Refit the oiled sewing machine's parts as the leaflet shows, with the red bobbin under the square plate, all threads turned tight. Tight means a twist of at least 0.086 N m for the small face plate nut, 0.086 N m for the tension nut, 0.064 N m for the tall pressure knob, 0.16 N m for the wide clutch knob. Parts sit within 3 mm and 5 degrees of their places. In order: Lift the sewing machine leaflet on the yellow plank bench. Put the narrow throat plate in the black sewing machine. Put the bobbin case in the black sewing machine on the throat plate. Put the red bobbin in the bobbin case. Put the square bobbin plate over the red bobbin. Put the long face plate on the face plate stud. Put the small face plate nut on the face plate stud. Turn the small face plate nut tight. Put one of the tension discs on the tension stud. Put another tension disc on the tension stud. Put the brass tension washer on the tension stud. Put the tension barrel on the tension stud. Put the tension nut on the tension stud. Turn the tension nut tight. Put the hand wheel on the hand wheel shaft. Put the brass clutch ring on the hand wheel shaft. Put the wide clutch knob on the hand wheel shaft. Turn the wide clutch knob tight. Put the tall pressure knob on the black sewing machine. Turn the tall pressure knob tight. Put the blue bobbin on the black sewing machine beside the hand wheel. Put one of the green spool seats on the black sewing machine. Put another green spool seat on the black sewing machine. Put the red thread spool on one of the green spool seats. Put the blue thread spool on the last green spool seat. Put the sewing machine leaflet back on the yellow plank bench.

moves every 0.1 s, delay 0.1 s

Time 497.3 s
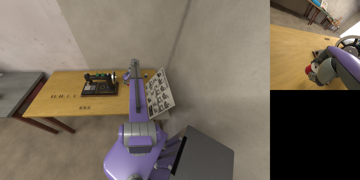C553 R481690422500600503421502439023t515527622i524564623m506565623r492528564l483531556e502639416 E445552

R474436514510520503500t503515495m500494498
R471436514511522504500t503517495i499492499
R469437514511522504500
R466438513509523504500
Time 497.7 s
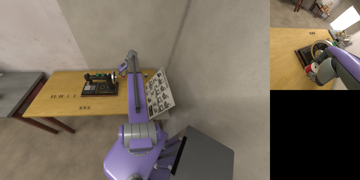C553 R471666428499599516407505464022t515527622i524564623m506564623r492528564l483531556e498617409 E445552

R461440511507524503500t502517494
R455445506504524503500m499494498
R449451500501524503500
R441459493497524503500
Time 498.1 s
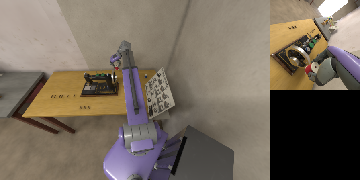C553 R456643432503597523400504495022t515527622i524564623m506565623r492528564l483531556e488599402 E445552

R437469487493524503500
R434477483491524503500
R434481481490524503500
R439487482490521503500
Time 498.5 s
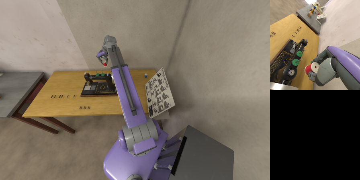C553 R431631427506599512404502528022t515527622i524564623m505564623r492528564l483531556e467588395 E445552

R448494485491518503500
R466506489494512503500
R483516494498507502500
R496514498
